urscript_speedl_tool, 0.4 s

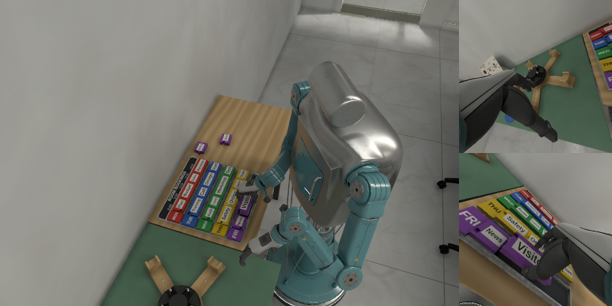R 51 1394 961, 0 100 0, -94 0 33, 29, tips 15 17 124, 15 76 125, 6 45 62. L 81 1223 615, 0 100 0, 96 0 29, 96, tips 15 12 123, 21 -106 124, 4 -106 125. Base. Camera 1450, -1 75 66, 100 2 0

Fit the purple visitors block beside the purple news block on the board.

speedl(in_tool([0.002, -0.001, 0.016, 0.01, 0.02, 0.02]), a=5) # right
rq_move(219) # right
set_thumb([0.000, 0.000, 0.000]) # right
set_index([0.000, 0.000, 0.000]) # right
set_middle([0.000, 0.000, 0.000]) # right
speedl(in_tool([0.000, 0.000, 0.000, 0.00, 0.00, 0.00]), a=5) # left
rq_move(0) # left
set_thumb([0.000, 0.000, 0.000]) # left
set_index([0.000, 0.000, 0.000]) # left
set_middle([0.000, 0.000, 0.000]) # left
set_base([0.000, 0.000, 0.000])
